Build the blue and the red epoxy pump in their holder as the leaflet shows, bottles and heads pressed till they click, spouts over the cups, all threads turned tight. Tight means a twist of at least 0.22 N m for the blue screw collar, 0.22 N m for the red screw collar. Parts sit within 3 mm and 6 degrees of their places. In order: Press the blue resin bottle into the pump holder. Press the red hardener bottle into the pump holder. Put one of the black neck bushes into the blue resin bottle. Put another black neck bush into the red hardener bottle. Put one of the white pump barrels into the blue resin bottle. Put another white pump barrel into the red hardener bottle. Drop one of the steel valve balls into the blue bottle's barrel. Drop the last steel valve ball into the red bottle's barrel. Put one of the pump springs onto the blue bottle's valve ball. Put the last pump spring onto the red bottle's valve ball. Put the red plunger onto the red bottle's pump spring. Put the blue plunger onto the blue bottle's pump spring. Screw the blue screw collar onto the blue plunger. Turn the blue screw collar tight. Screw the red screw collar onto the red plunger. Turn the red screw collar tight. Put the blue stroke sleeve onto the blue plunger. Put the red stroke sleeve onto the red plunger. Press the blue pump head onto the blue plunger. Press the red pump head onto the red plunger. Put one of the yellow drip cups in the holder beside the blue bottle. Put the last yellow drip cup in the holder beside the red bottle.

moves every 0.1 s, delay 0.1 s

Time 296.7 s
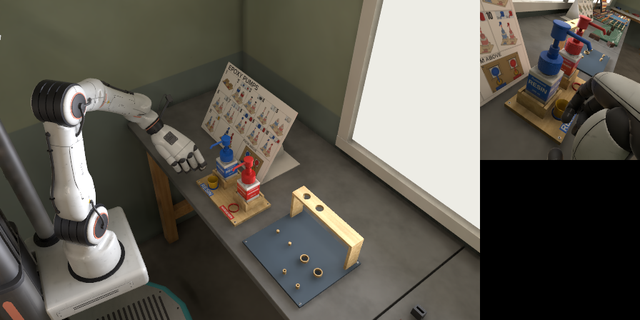C543 R455765533522596518578494438027t523533655i523601657m509562605r486557594l470555585e395646457

R464499554501480502500
R464499555501479502500
R464499555502480502500
R464499555502480502500
R464499555502479501500
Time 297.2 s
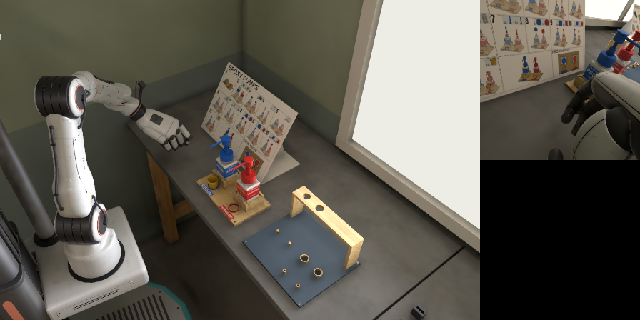C543 R437765561514596524594495466027t523533655i523601657m509562605r486557594l470555585e392648465

R464499555502480501500
R464499555501480501500
R465501555501480501500
R470503547502482502500
R476506536502486502500
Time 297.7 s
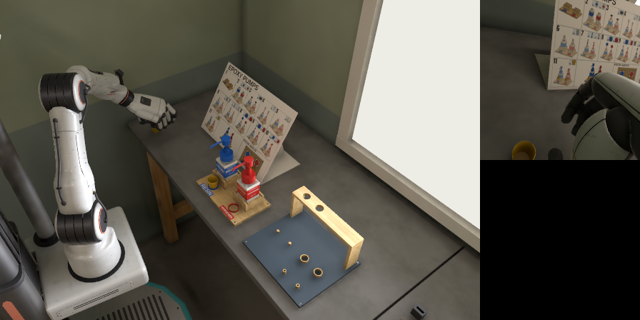C543 R416766593502596527600496505027t523533655i524601657m509562605r486557594l470555585e388655479

R486505520502492501500
R494502508
hold
hold
R501509499501499500500
